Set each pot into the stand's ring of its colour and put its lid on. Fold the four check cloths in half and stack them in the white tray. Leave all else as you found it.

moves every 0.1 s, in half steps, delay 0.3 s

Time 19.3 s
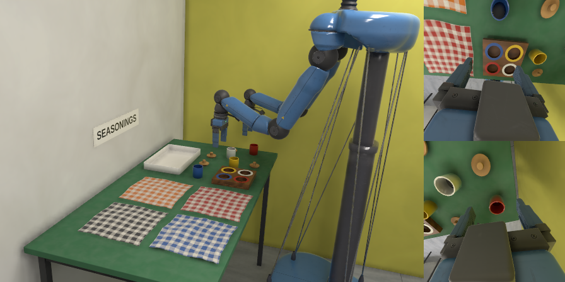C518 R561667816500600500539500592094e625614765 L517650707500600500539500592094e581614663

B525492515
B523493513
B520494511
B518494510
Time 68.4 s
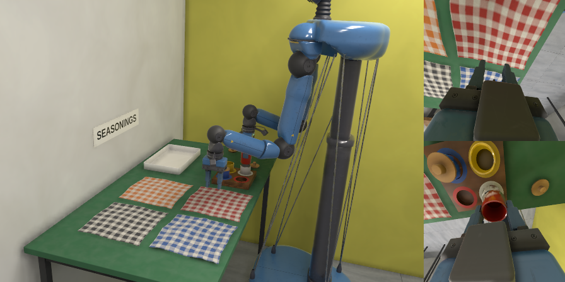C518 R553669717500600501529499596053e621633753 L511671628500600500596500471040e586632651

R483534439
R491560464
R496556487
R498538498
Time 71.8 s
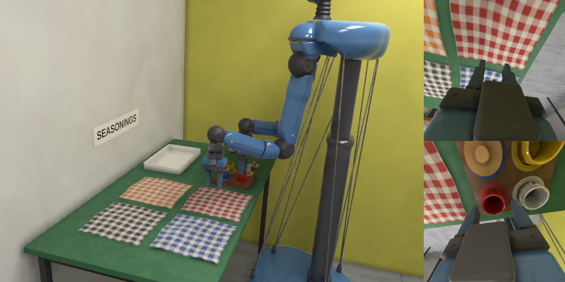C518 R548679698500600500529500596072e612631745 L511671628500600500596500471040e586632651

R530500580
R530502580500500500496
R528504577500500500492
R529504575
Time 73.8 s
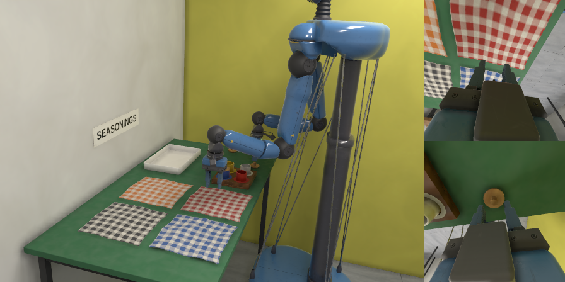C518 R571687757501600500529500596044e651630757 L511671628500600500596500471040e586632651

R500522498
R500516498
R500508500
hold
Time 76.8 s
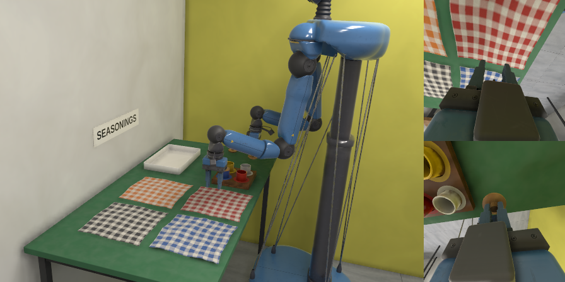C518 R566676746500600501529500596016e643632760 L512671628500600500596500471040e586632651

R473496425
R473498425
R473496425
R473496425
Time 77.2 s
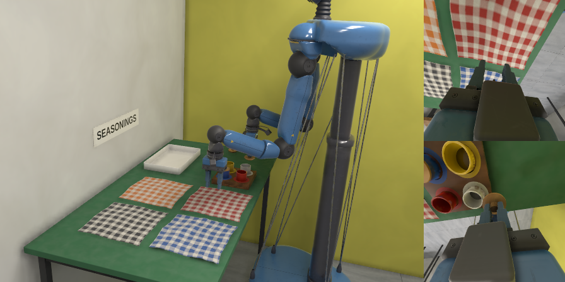C518 R559672728500600501529499596016e629633757 L511671628500600500596500471040e586632651

R473496425
R473496425
R475498429
R481506453
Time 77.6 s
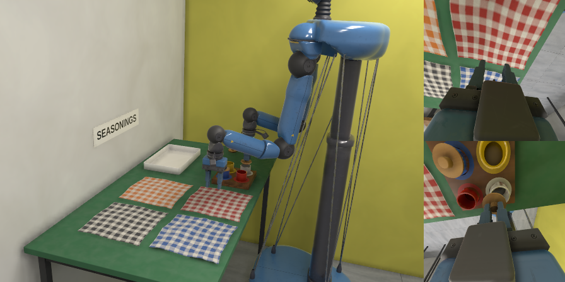C518 R554672713500600501529499596016e620632752 L511671628500600500596500471040e586632651

R490512476
R497510491
hold
hold
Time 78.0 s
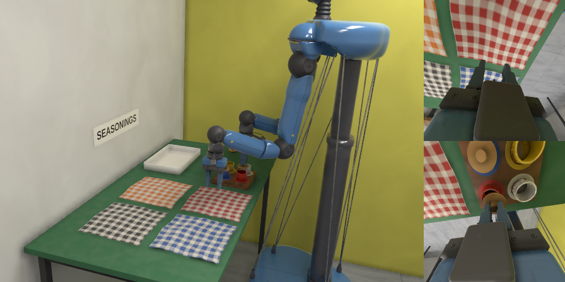C518 R548672698500600501529499596016e611630744 L511671628500600500596500471040e586632651

hold
R500502500
R500504500
R500508500
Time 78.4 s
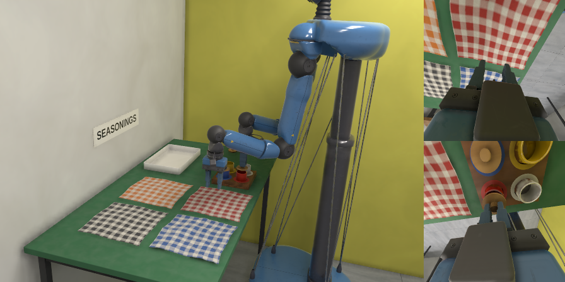C518 R548673698500600500529500596016e611630744 L512671628500600500596500471040e586632651

R500512500
R500512500
R500512500
R500512500
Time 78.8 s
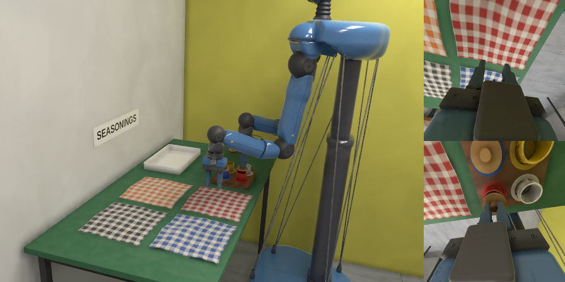C518 R548674697500600500529500596016e611630744 L511671628500600500596500471040e586632651

R500512502
R500510502
R500506500
hold
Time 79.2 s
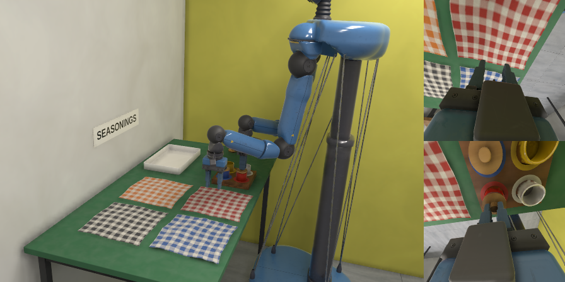C518 R548678697500600500529500596016e612630744 L511671628500600500596500471040e586632651

R500502500
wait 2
R500502500500500500524
R500500500
hold
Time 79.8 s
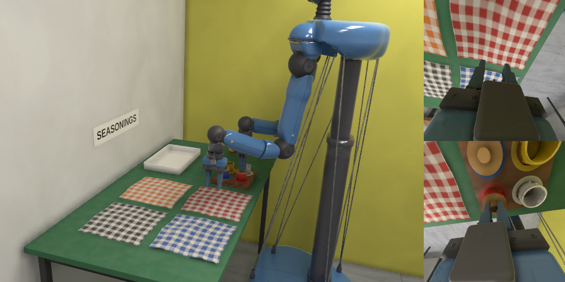C518 R548679698500600500529500596016e612630745 L512671628500600500596500471040e586632651

hold
hold
hold
hold
hold
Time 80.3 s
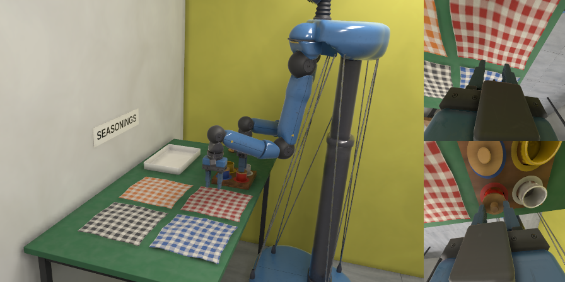C518 R548679698500600500529500596040e612630745 L511671628500600500596500471040e586632651

R500486500
R499472504
R490464523
R483462546
R475478567
R469496582
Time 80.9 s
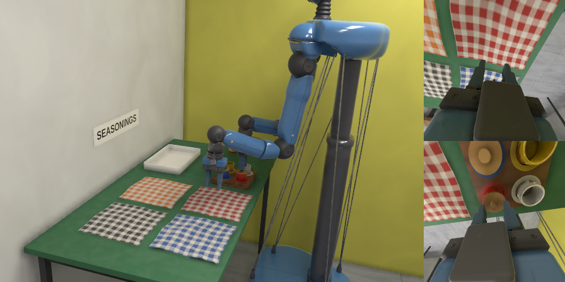C518 R548676698500600500529500596040e611630744 L511671628500600500596500471040e586632651

R466504586
R466506586
R467506584
R467504584
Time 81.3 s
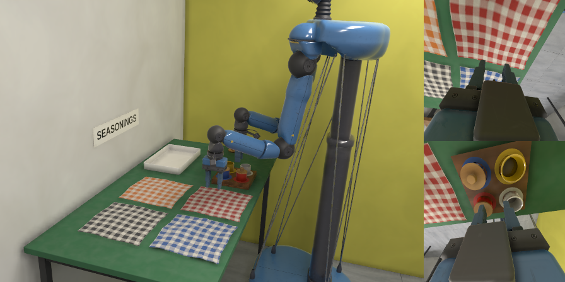C518 R541671714500600500529500596040e611631749 L511671628500600500596500471040e586632651

R467506584
R466510586
R469514584
R467516584
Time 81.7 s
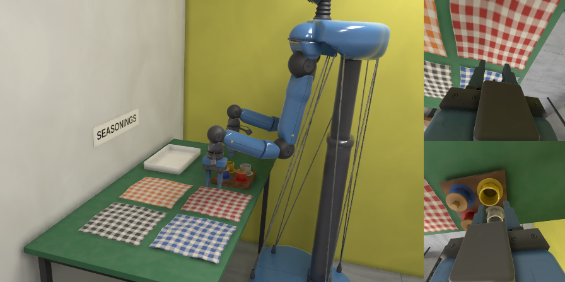C518 R533672733500600500529500596040e609631753 L511671628500600500596500471040e586632651

R467520582
R469522582
R469522582
R467522582
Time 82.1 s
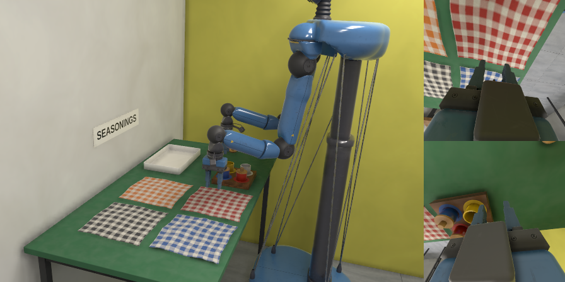C518 R526676752500600500529500596040e604630756 L511671628500600500596500471040e586632651

R467524582
R469524582
R469524580
R470522576
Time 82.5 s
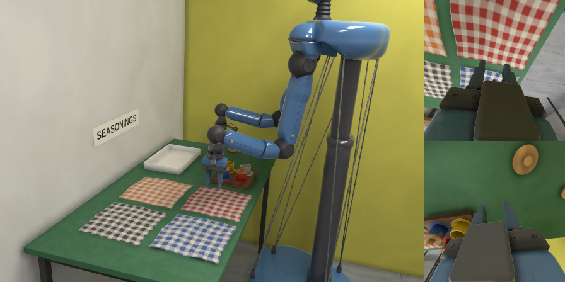C518 R519681770500600500529500596040e597627762 L511671628500600500596500471040e586632651

R477516557
R487508534
R494502515
R499500504
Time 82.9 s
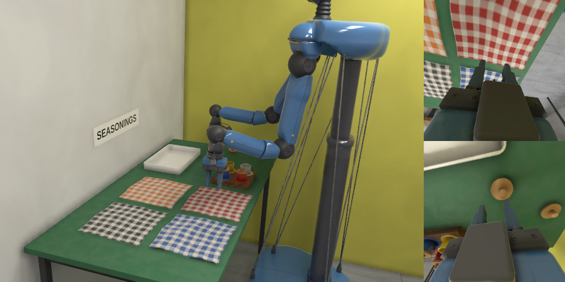C518 R513686786500600500529500596040e590624767 L511671628500600500596500471040e586632651

hold
hold
R500506500
R500514500500500500497
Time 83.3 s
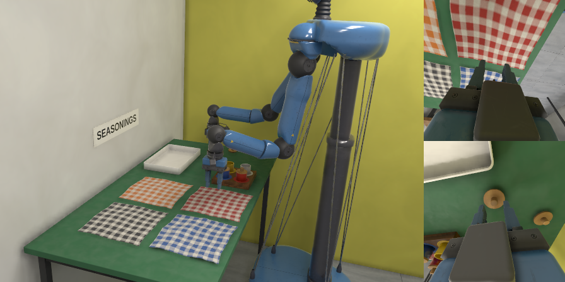C518 R511687791500600500529500596040e587622769 L511671628500600500596500471040e586632651

R500520498
R500524498500502500496
R498520500
R498514500
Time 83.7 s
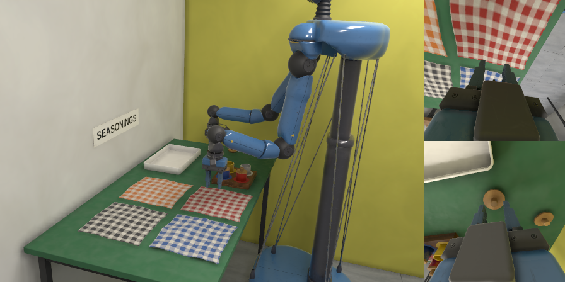C518 R511689791500600500529500596040e587622769 L511671628500600500596500471040e586632651

R500508500
hold
hold
R500498500500500500493
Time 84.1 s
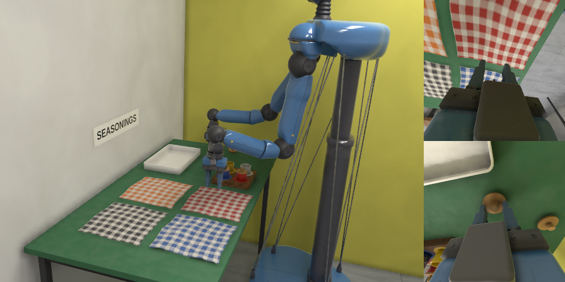C518 R510693791500600500530500595036e586622769 L511671628500600500596500471040e586632651

hold
R500500500
hold
R502500500500500500493
hold
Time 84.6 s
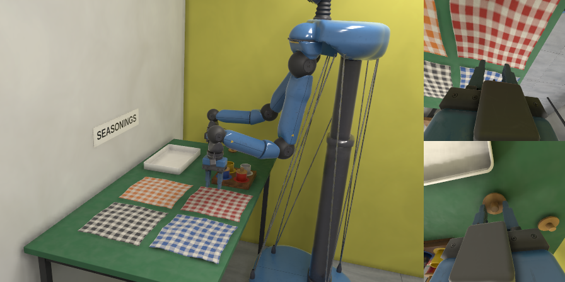C518 R510693791500600500530500595034e586622769 L511671628500600500596500471040e586632651

R500500500500500500493
hold
R500498500500500500493
hold
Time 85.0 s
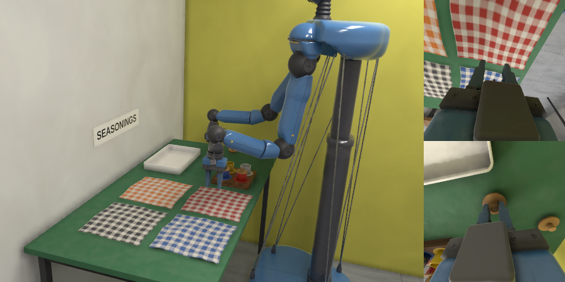C518 R511694791500600500530500595017e586622769 L511671628500600500596500471040e586632651

R500500498500500500493
hold
hold
hold
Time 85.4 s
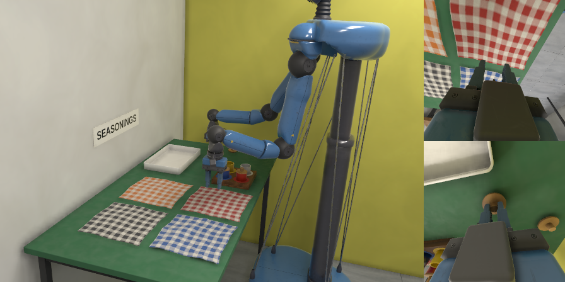C518 R510693791500600500530500595017e586622769 L511671628500600500596500471040e586632651

R500488500
R502472498
R506452489
R510438473500498500500
R518448452
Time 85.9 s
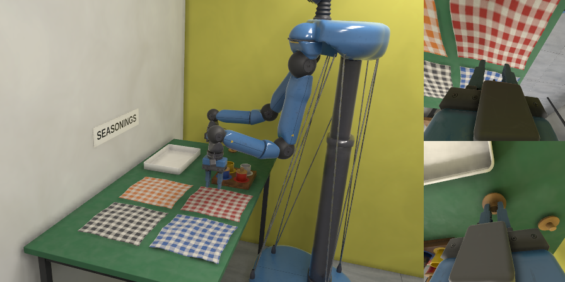C518 R510692790500600500530500595017e587622769 L511671628500600500596500471040e586632651

R522466435
R526478425
R526480423
R526482423
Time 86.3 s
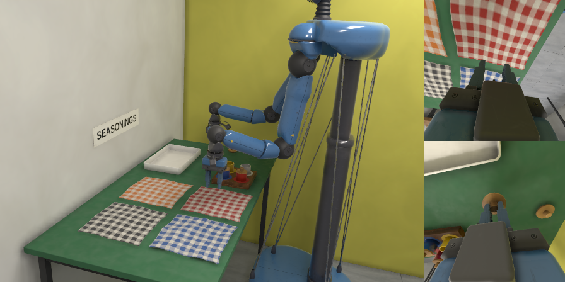C518 R513681783500600500529500596017e593625764 L511671628500600500596500471040e586632651

R526482425
R526482425
R526482423
R528484423
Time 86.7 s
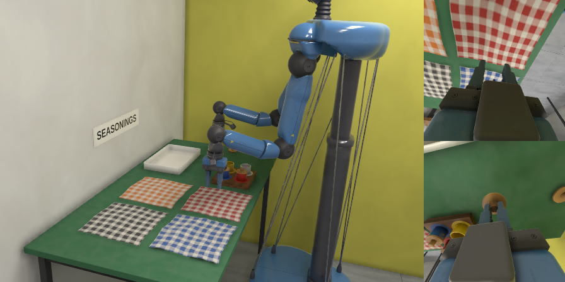C518 R518677768500600501529500596017e598628760 L511671628500600500596500471040e586632651

R526486423
R528490423
R528494423
R528496423498500500500
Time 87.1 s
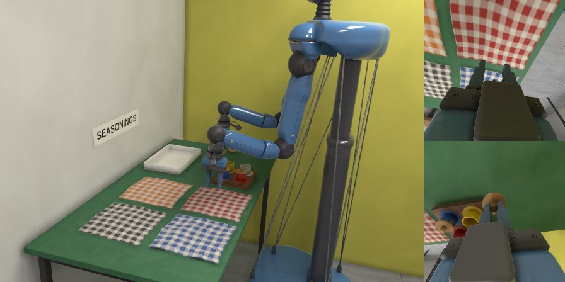C518 R524673751500600501529500596017e603629755 L511671628500600500596500471040e586632651

R525500429
R518506450
R510512473
R504508490
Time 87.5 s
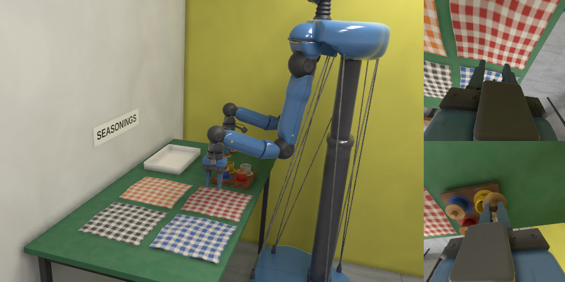C518 R531671733500600500529500596017e607630752 L511671628500600500596500471040e586632651

R500502498
hold
hold
R500502500
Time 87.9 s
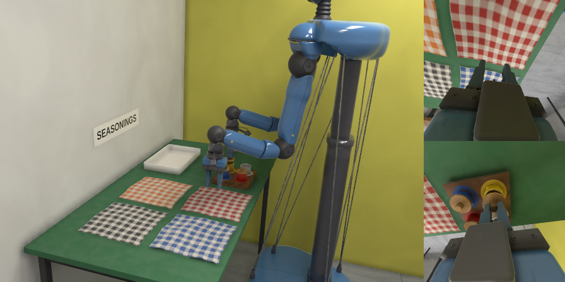C518 R534673726500600500529500596017e608630750 L511671628500600500596500471040e586632651

R500506500
R500510500
R500512502
R500512502
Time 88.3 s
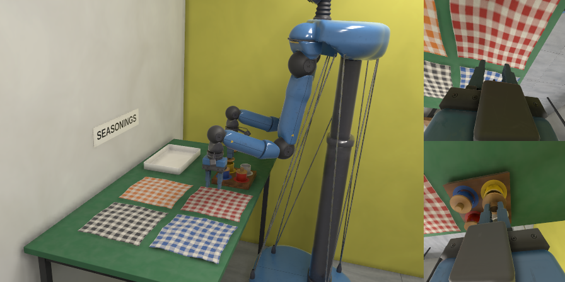C518 R533674726500600500529500596017e608630750 L511671628500600500596500471040e586632651

R500512500
R500514498
R500512500
R500510500
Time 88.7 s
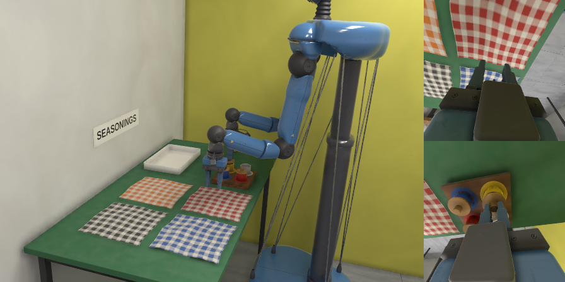C518 R533676726500600500529500596017e608630751 L511671628500600500596500471040e586632651

R500506500
R500504500
hold
hold
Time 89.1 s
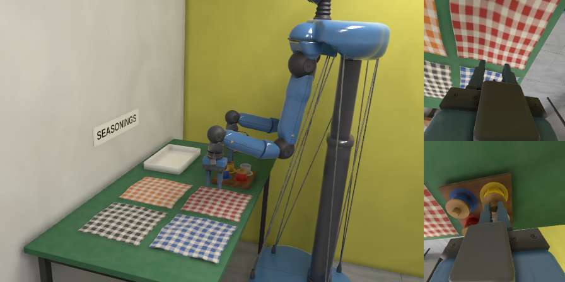C518 R533679726500600500529500596017e609631751 L511671628500600500596500471040e586632651

R500502500500500500524
hold
R500500500
hold
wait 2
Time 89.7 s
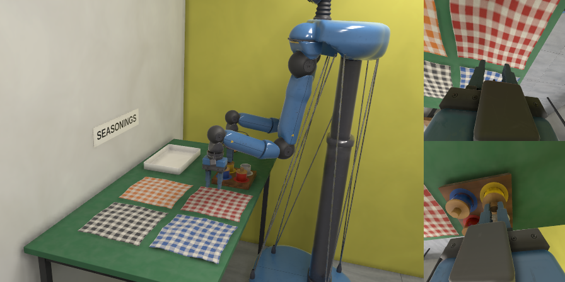C518 R533679726500600500529500596017e609631751 L511671628500600500596500471040e586632651

hold
hold
R500488500
R501474504
R503462521
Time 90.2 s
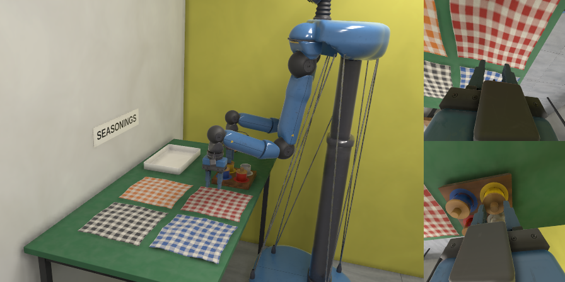C518 R533679726500600500529500596041e609631751 L511671628500600500596500471040e586632651

R506460541
R506478564502502498500
R510498578
R509506584500500500500
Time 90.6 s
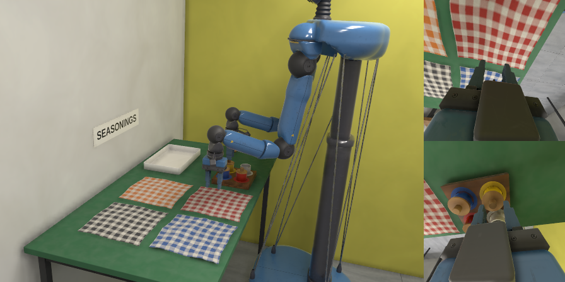C518 R533673729500600500529500596041e609631752 L511671628500600500596500471040e586632651

R509508584
R511510583
R509512582
R509514582
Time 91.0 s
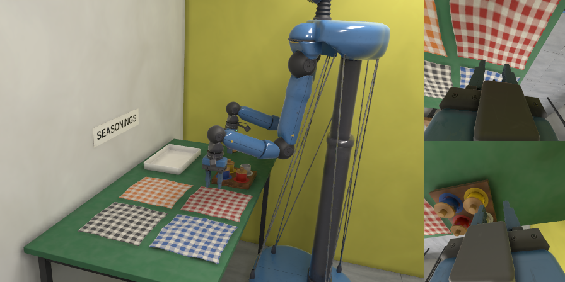C518 R535671744500600500530500596041e612631755 L511671628500600500596500471040e586632651

R509514582
R509516582
R511518583
R512518581
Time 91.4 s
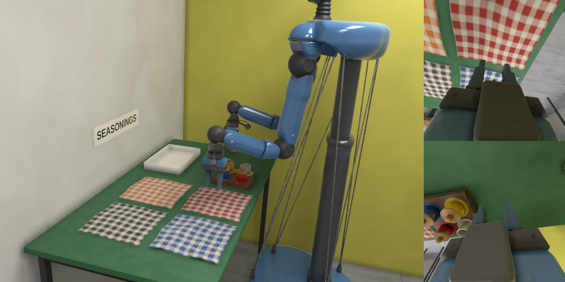C518 R537675765500600500529500596041e615632759 L511671628500600500596500471040e586632651

R510518580
R510518580
R509518582
R509518582
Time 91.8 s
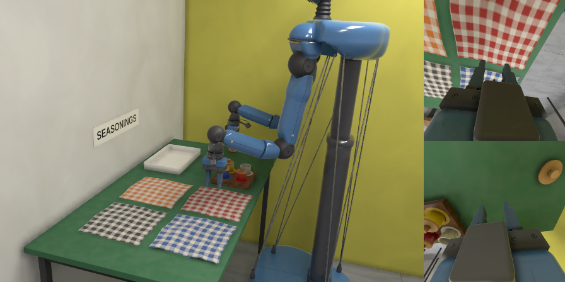C518 R539678781500600500530500596041e616632761 L511671628500600500596500471040e586632651

R509518582
R510518580
R510518576
R507512558
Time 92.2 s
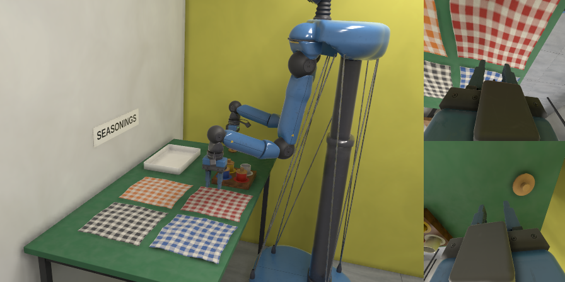C518 R542683802500600500529500596041e612631766 L511671628500600500596500471040e586632651

R505506535
R504502515
hold
hold
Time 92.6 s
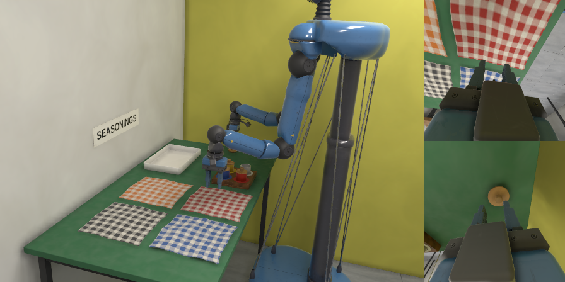C518 R543686816500600500530500596041e609630771 L511671628500600500596500471040e586632651

hold
hold
R500506500
R500514500500500500497
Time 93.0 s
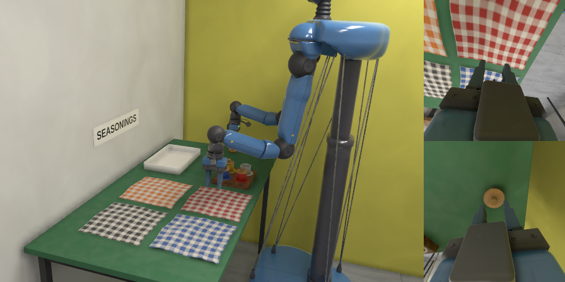C518 R544687817500600500530500596041e609630771 L511671628500600500596500471040e586632651

R498524500
R498528500
R498522500
R500516500
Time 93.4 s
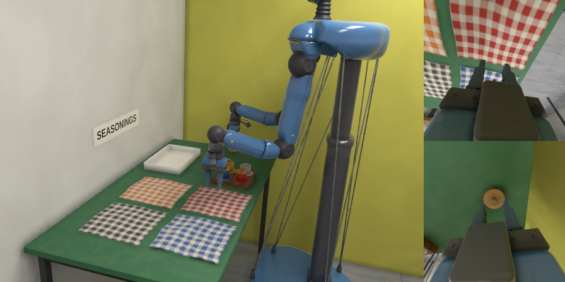C518 R544688817500600500530500596041e609630771 L511671628500600500596500471040e586632651

R500508500
hold
hold
R500500500500500500493
